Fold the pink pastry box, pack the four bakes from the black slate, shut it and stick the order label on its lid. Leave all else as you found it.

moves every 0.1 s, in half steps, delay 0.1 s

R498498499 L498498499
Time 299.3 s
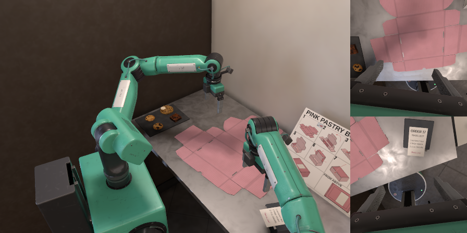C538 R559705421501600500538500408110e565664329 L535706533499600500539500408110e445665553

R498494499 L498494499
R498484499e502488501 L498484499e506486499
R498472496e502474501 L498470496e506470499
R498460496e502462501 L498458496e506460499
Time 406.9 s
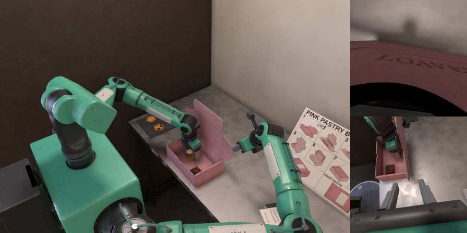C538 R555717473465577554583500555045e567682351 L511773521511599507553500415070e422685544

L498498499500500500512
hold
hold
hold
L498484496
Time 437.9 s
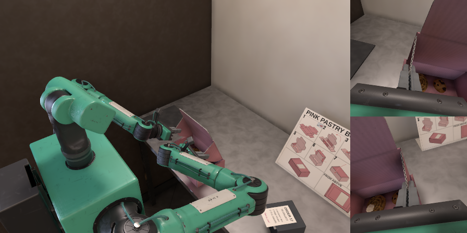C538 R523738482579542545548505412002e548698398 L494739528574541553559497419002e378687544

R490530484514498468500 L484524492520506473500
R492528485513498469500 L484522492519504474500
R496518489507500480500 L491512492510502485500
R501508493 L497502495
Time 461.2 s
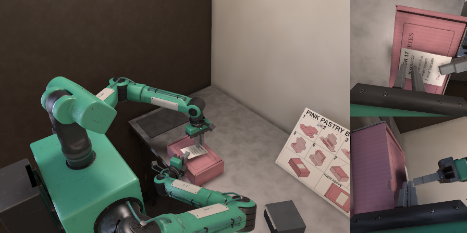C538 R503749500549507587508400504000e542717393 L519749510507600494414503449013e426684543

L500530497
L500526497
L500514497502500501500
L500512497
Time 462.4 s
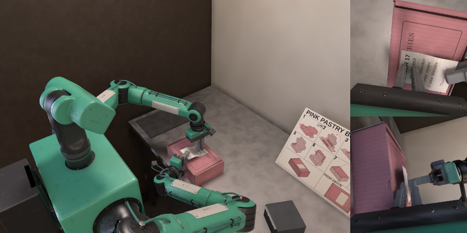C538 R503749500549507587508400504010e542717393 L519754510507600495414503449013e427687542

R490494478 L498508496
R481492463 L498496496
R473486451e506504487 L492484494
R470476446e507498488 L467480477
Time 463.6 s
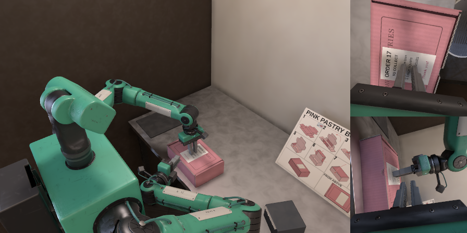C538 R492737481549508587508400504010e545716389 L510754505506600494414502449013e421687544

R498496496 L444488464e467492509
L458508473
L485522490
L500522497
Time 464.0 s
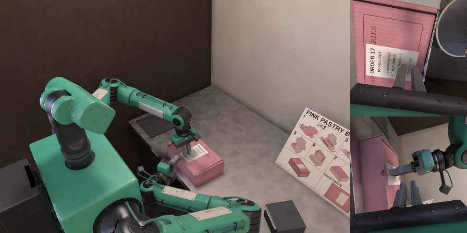C538 R491736481549507587508400504010e545716389 L502755500507600494414503449013e416686545

hold
L501486498
L501464498
L500466497
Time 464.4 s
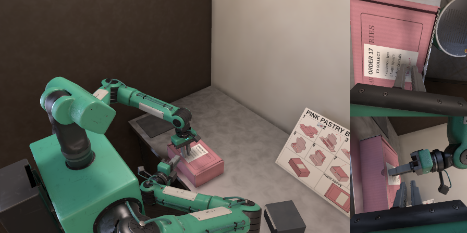C538 R492737481549508587508400504010e545716389 L502752500506600494414502449013e416685545

L498484496
hold
hold
R495474491500500500540 L501482498500500500540
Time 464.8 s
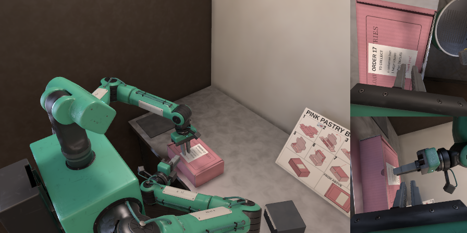C538 R492736481549507587508400504010e545716389 L502750500506600494414502449013e416685545

R490448481500500500540 L498462499500500500540
R488438477500500500540e508476506 L490442512497494497540
R490444478500500500540e506476508 L481432529495488496540
R492464488501500498540 L472436549494484495540
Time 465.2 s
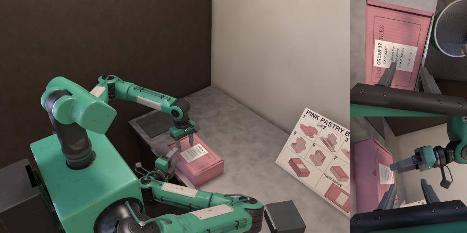C538 R490725477549508587508400505075e546712390 L500739504508599492416503445075e411680547

R497488495500500500535 L465448564491480495535
L462452570490476494500
L464452569490476494500e428480499
L463452566490476494500e430482496
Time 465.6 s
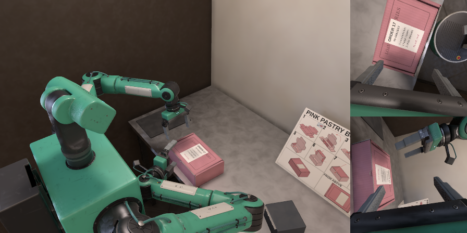C538 R489723477549508587508400505110e546711390 L492728519515598486427501432110e393676547

L465454564490478494500e437486494
L472466549491484495500e454488496
L483476533494488498500e474492497
L493486515e488500498
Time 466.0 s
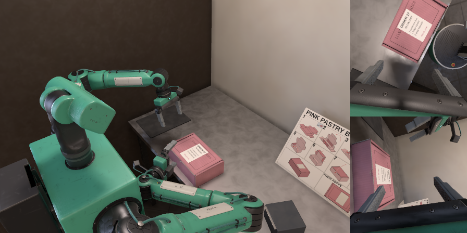C538 R489724476549508587508400505110e547712390 L486720531520596482437499423110e382673546

hold
hold
hold
hold
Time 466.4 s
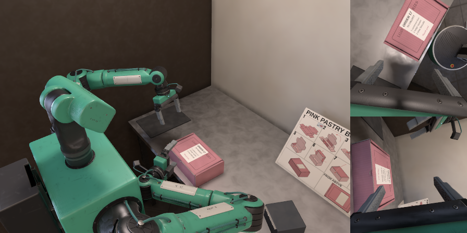C538 R489724476549508587508400505110e546711390 L486720531520596482437499422110e382673546

hold
hold
hold
hold
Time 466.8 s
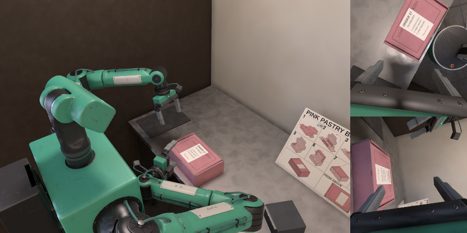C538 R489723476549508587508400505110e546711390 L486720531520596482437499422110e382673546

hold
hold
hold
hold
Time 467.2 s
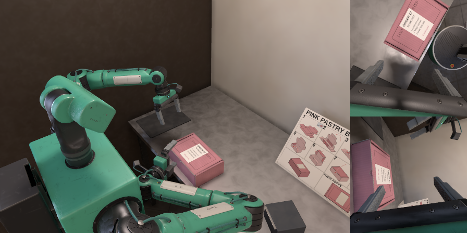C538 R489723476549508587508400505110e546711390 L486720531520596482437499422110e382673546

done
